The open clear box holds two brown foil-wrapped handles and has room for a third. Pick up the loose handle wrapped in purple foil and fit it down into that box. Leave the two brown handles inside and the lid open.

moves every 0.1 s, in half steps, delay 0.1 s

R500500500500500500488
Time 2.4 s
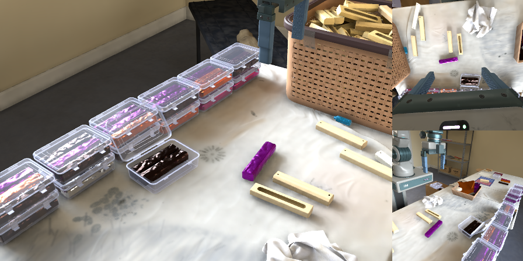C534 R535577424500600499441499419110e587482364

R498516507500514500500
R495542520502538499487
R492568531502556499500
R491578536502564499488
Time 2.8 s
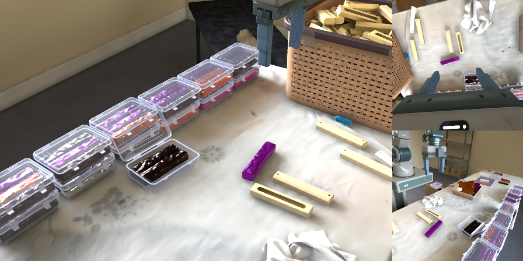C534 R535583427500600500428500430085e584483365

R491584534500568500500
R491588534500568500491
R489594536501568502500
R491598536502566501492
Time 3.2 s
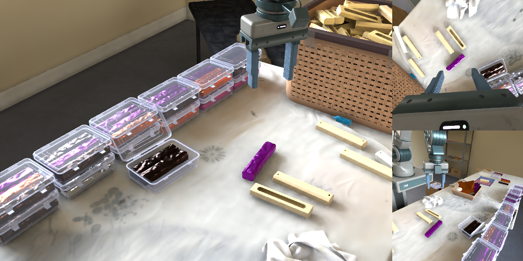C534 R533600434501600499405500470064e572489373

R491604536502566501500
R491608534501564502497
R491612534501562502500
R492614531500560500500
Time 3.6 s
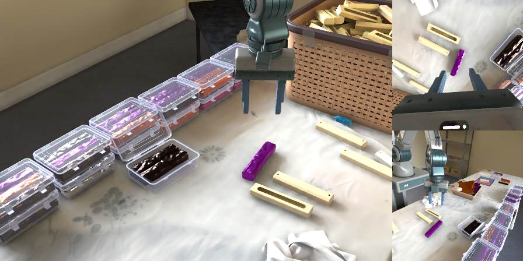C534 R531621441500600500401500516053e559500382

R491606527502554499500
R494594522502544501500
R496564516502528501500
R500532506501512502500
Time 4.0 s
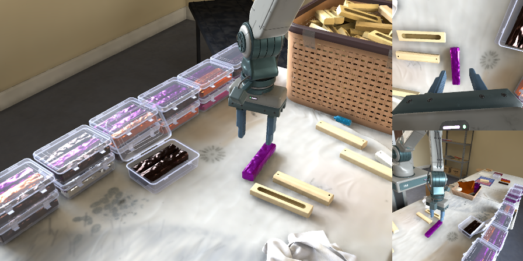C534 R529642446500600500413500549053e548514391

hold
hold
R499498498500500500500
hold
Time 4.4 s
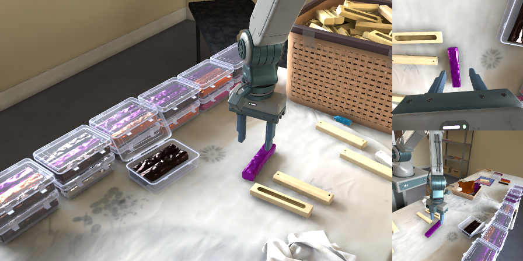C534 R529644446500600500414500551053e547517393

hold
R493514481500500500496
R487530460500500500493
R483544447
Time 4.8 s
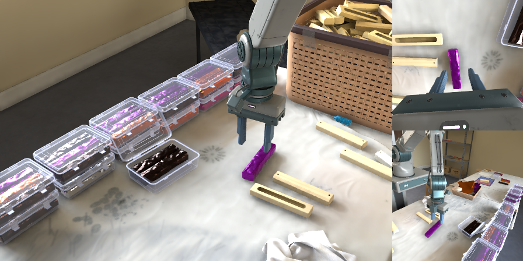C534 R529645444500600500414500552046e546517393

R484548450
R490548470
R496542486
R501524498
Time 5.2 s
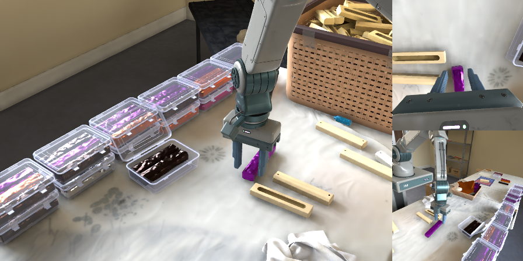C534 R526654436500600500414500552046e542521391

R500508500
hold
R500500500
hold
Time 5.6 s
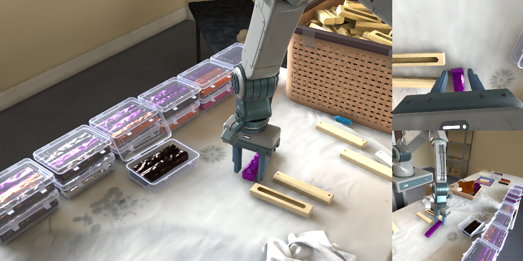C534 R526657436500600500414500552046e542523393

R500500500500500500496
hold
R499500498500500500495
R499498498
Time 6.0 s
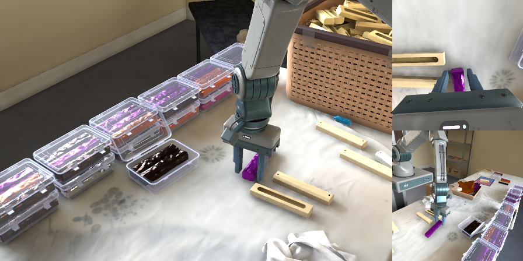C534 R526657436500600500414500552037e542523393

hold
hold
R500500500500500500463
hold
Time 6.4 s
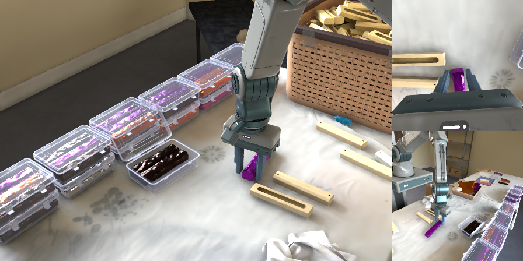C534 R526656436500600500414500552028e542523393

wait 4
R500468500
R496434501
R484406500500502500500
R465404501500506500500
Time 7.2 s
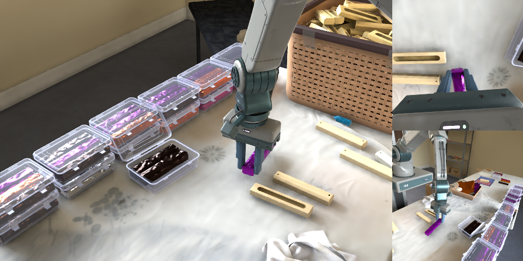C534 R526650436500600500414500552028e543519390

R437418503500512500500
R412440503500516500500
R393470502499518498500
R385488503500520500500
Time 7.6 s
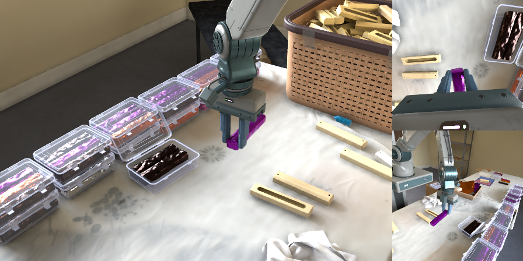C534 R514634436500600500418500558028e542513381

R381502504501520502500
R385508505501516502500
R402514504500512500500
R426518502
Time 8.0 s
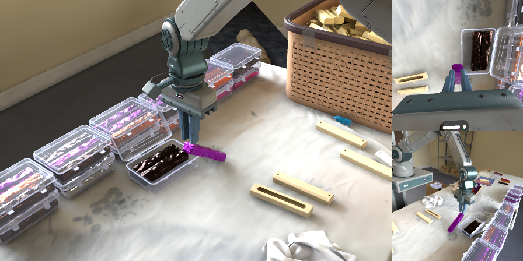C534 R491633437500600500426500568000e532525378

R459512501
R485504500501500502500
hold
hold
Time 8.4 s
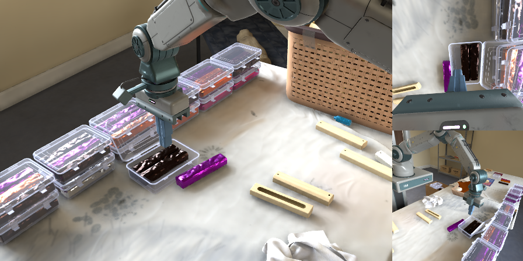C534 R481635437501600500428501570000e528532378

hold
R507500502500474500510
R514502505500450500512
R519502507500436500500
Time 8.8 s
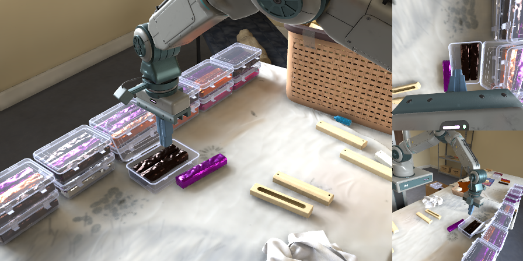C534 R481635437500600500425500566000e529531379

R521504507500434500506
R520502505500432500500
R521502507500432500505
R519502507499432498500
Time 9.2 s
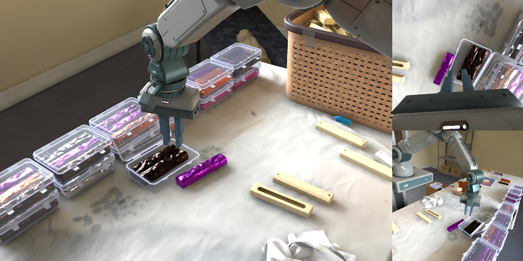C534 R485636438500600500403500526018e532528383

R519502507499432498505
R518502505500434500500
R520504505500434500505
R518504505500432500500
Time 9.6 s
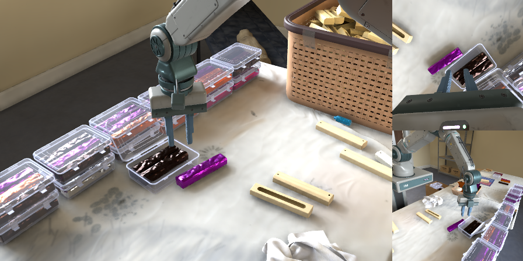C534 R489636440500600500402500479028e536525387

R520504505499432498504
R519502507500434500500
R519502507500434500505
R521504507499432498500
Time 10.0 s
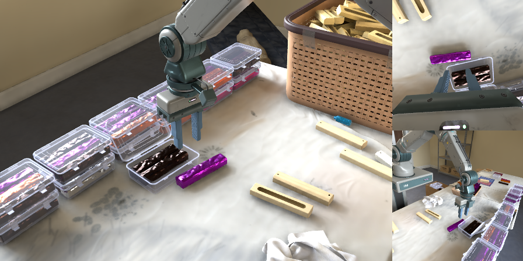C534 R493637441500600500422500437037e541523392

R520504505499432498503
R518504505500434500500
R518502505500434500503
R521504507500432500500
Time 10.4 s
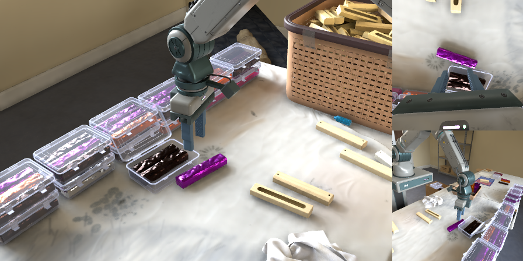C534 R497638442500600500460500409045e545522397

R519504507500432500500
R518504505500434500500
R518504503499434498504
R520506505499434498500
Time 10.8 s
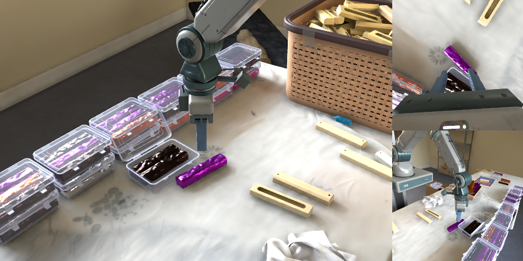C534 R500639443500600500506500400048e551521402

R521506507500434500500
R518504505500436500500
R516504504500444500500
R509502504500466500500
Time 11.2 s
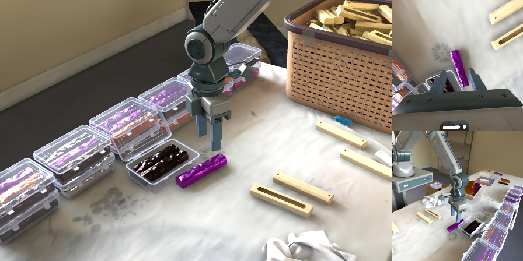C534 R504640444500600500550500413052e556521406

R505502503500486500500
hold
hold
hold
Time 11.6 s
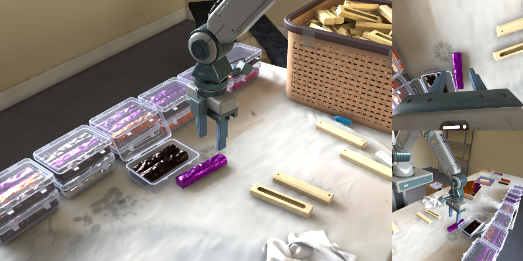C534 R505640445500600500563500422052e557521408

R510522508500502500497
R519544516500502500494
R526560520
R521558517
R513552511
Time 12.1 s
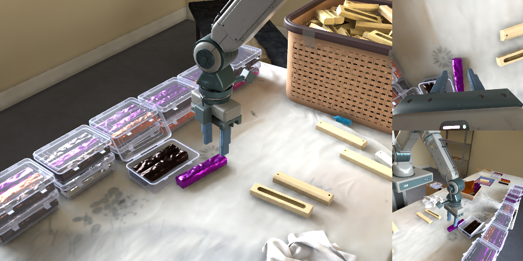C534 R508647447500600500562500422046e557525411

R505542505
R501522502
R500508500
hold
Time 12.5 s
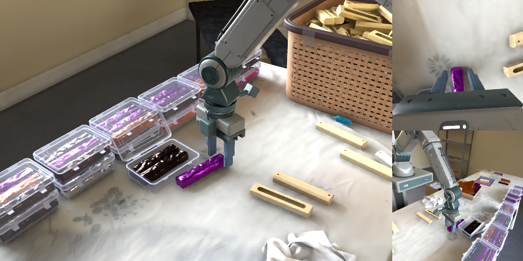C534 R510656448500600500562500422046e556530414

hold
R502500501500500500496
R503500503500500500491
hold
hold
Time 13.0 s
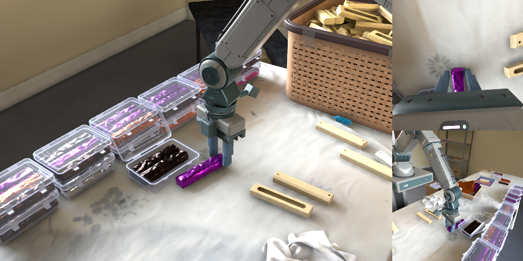C534 R510656449500600500562500422037e556530414

R500500500500500500463
hold
hold
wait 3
R505486495
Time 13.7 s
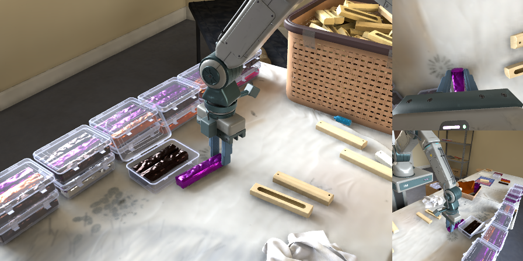C534 R510656449500600500562500422028e556531414

R508470492
R506446492
R501428496500498500500e514452475
R482412495500496500500
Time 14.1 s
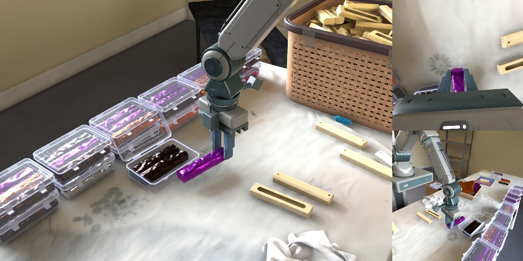C534 R512649448500600500562500422028e558526413

R461410488500494500500
R431438482499488498500
R409470479499486498500
R409502479500488500500
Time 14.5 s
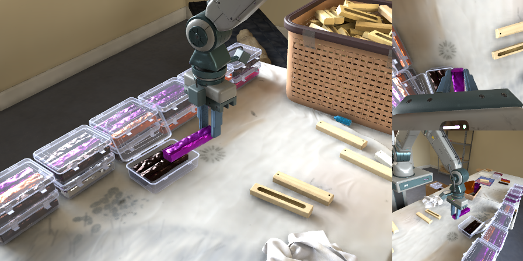C534 R502634445500600500567500426028e558518407

R429510482500492500500
R462510490
hold
R500500500501500502500
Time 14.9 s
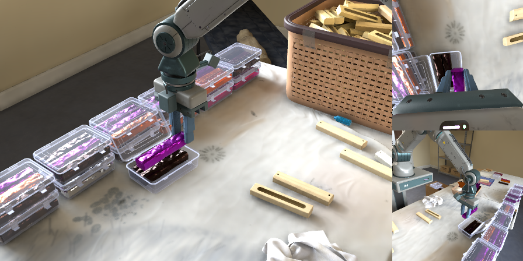C534 R490635442501600500570499429028e550525405

hold
hold
R505502511509500489500
R512504522521500480500
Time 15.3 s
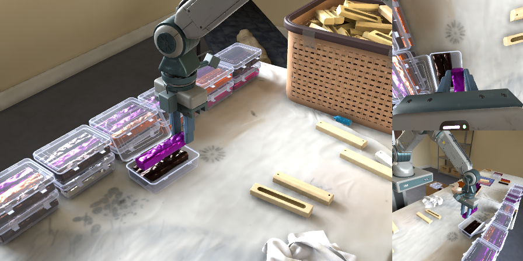C534 R490635442500600500570500429028e550525405

R511510524526500474500
R510516522523500477500
R508526514515500486500
R504532505
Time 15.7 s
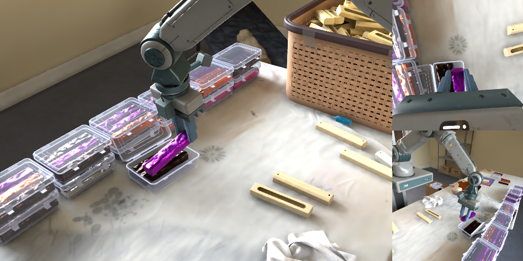C534 R492638447516597516570500429028e543528399

R502534499
R500534500
R500532500
R500530500
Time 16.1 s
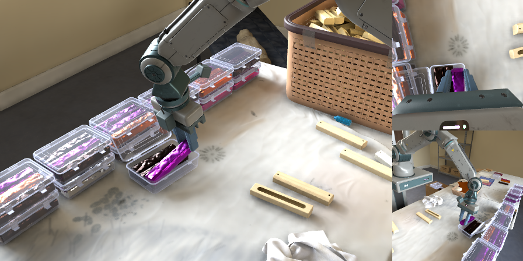C534 R493645447517597517570500429028e540532399

R500518500
hold
hold
R500500500500500500510
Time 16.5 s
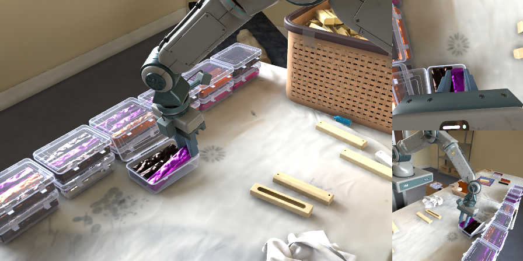C534 R493648447517597517570500429028e539535399

R500500500499500498508
hold
hold
R500496500
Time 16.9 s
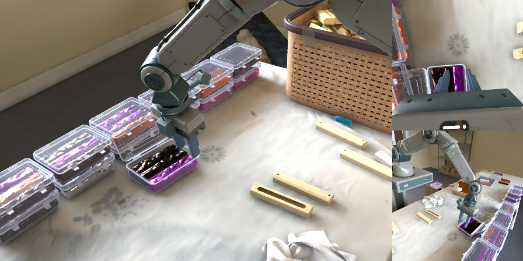C534 R493648447518597517570500429036e538535399

R498476501501500502500
R498454499499500502511
R492434492494500508500
R488428485487500512517
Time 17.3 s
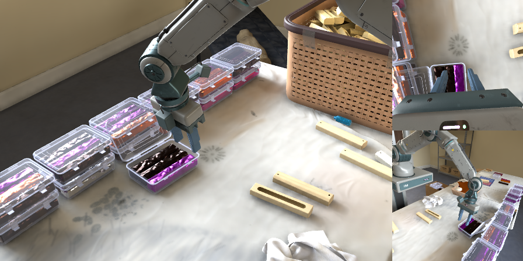C534 R492642447516597517570500429047e540532399

R482428480482500517500
R480434479481500520507
R480448481482500517500
R486462485485500512500
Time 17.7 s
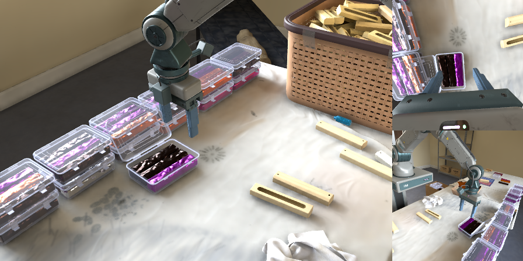C534 R488628443504600505570501429070e548523401

R492480492491500507500
hold
hold
hold
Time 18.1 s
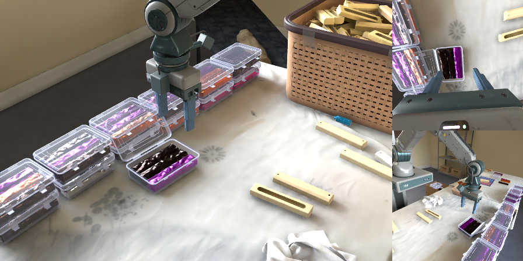C534 R487624442500600500570500429070e551521402

hold
hold
hold
hold
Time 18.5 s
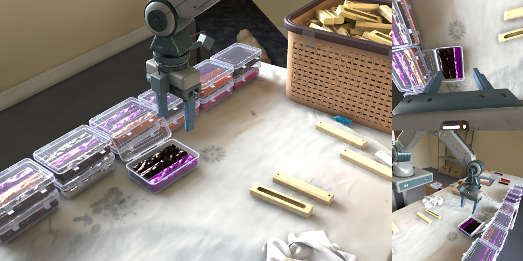C534 R487624442500600500570500429070e551521402

hold
hold
hold
hold
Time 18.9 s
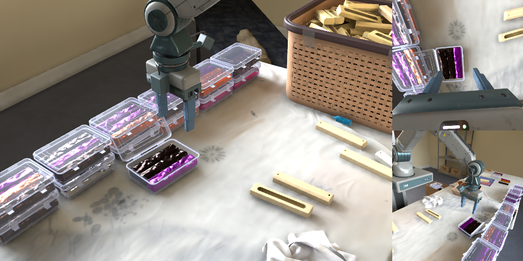C534 R487624442500600500570500429070e551521402

done
